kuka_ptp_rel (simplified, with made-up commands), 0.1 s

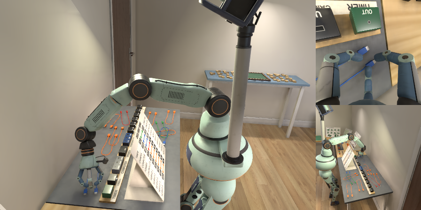R joints -11 67 67 35 54 -62, 551 240 28, -20 45 -87, 67 71 21, 30, tips 0 -23 133, 20 11 132, -20 11 132. Torso joints 313. Base. Camera 207 1064 843, 5 -91 -41, -100 -8 4

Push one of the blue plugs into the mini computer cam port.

PTP_REL {A1 0.00, A2 0.03, A3 -0.06, A4 -0.01, A5 0.02, A6 0.02}
